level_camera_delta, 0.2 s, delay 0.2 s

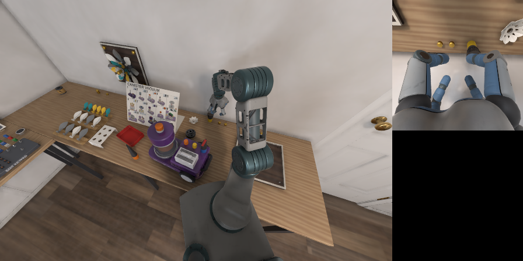R 152 628 677, 13 95 28, -46 -19 87, 59, tips 0 -39 157, 39 0 158, 0 39 157, -39 0 158. Base. Head -12 52. Camera 785, 0 79 62, 100 0 0

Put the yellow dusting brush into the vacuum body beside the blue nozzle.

R459528537500499500501i500500500m500500500 B500500500
